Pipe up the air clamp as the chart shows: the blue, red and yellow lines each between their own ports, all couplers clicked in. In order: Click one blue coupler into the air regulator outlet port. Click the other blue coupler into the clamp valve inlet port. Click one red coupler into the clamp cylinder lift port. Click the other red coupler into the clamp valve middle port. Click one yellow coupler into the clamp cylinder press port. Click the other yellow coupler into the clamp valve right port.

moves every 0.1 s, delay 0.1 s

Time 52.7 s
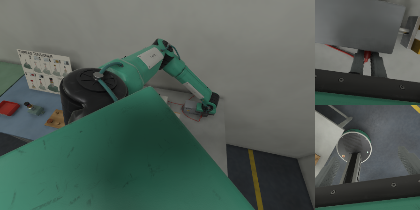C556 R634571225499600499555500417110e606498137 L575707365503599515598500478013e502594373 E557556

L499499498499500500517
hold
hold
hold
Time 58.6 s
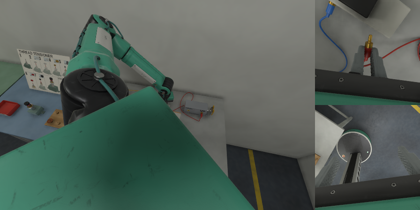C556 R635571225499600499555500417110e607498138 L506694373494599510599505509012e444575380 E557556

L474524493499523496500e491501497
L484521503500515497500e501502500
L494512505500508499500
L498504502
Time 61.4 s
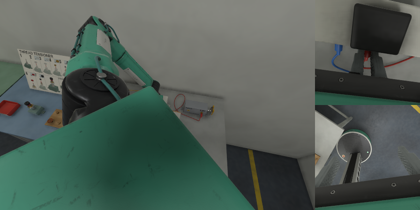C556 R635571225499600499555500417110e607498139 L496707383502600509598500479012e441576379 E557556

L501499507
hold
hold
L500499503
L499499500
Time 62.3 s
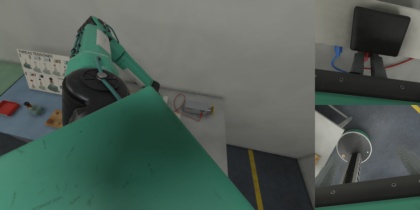C556 R635571225499600499555500417110e607498137 L496707382503599510598499479012e440576378 E557556

L498499497500500500518
hold
L499498497
hold
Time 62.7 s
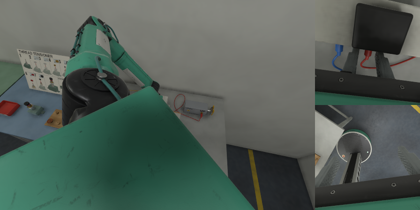C556 R635571225499600499555500417110e607498138 L496707382503599510598499479030e440576378 E557556

L500497499
L500489498
L499478496
L495468493
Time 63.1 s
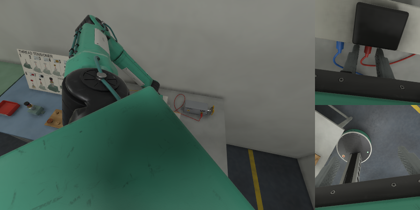C556 R635571225499600499555500417110e606498138 L496704381503599510598499479030e438575378 E557556

L492464492499499500500
L490469491
L490478493499498501500
L493489496
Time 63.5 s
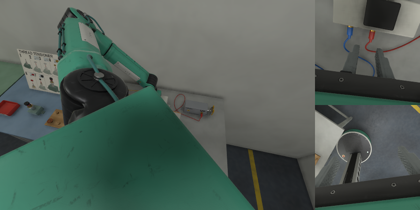C556 R635571225499600499555500417110e607498138 L493690379503600509598499480030e428568375 E557556

hold
hold
hold
B499501501
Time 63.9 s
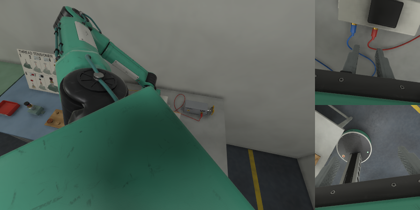C556 R635571225499600499555500417110e607498138 L492689378502600509598500481030e426567373 E557556

L499499498 B494507503
B486517508
B476529514
L494501502500500499500 B469537518
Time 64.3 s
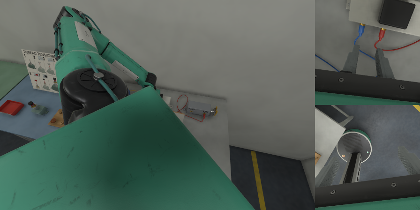C556 R634572225499600500555500417110e605498138 L490688378501600509598501481030e425567374 E557556

B466541519
L496500501 B467540519
B471536517
B479526513
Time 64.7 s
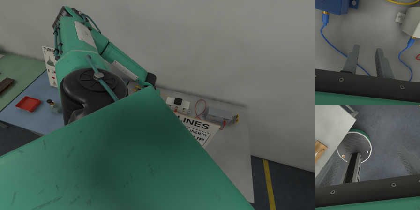C556 R635570224500600499555499417110e611498135 L492689377502600509598499481030e431567372 E557556

B489514507
hold
hold
hold
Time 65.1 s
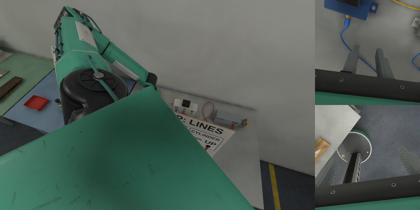C556 R636571224499600499555500417110e608499137 L493689377502600509598500481030e427567373 E557556

hold
hold
hold
hold
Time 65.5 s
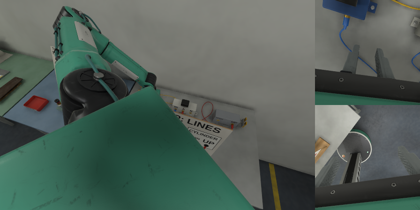C556 R635571225499600499555500417110e607498138 L491689378502600509598500481030e426567373 E557556

hold
L499498499500499500500
L488497503500493500500
L475496508500487499500
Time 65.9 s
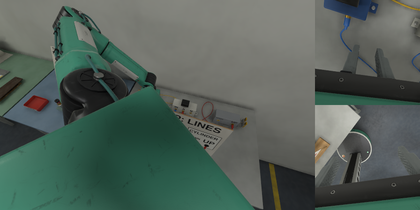C556 R635571225499600499555500417110e606498138 L490689378502600509599500483030e425567373 E557556

L463496514499480498500
L457497521499474498500
L459499528500472497500
L467502533500472497500
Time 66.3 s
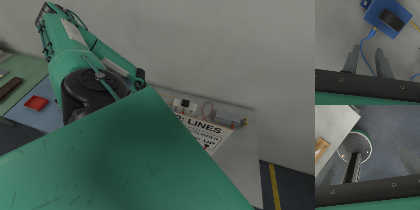C556 R635571225499600499555500417110e607498138 L475688386502600508599497516030e417562368 E557556

R501500499 L477507540500472497500
L486511546501472497500
L495514549501472496500
L502516550501472496500
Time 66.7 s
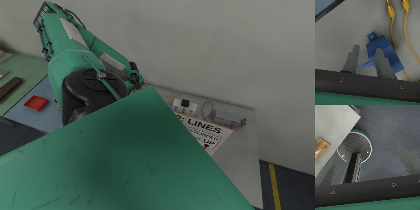C556 R635571225499600499555500417110e607498138 L466692404503600510583492555030e416562368 E557556

L508518548501473496500
L512518545501474496500
L513515536501479496500e534519514
L512511526501485497500
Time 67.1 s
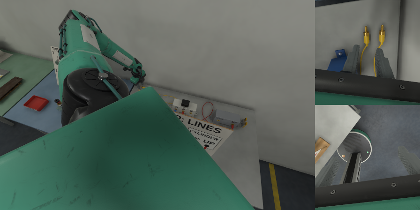C556 R635571225499600499555500417110e607498138 L470700425505599511554488583030e428570374 E557556

L507504514501492499500
L501501503500497500500
hold
hold
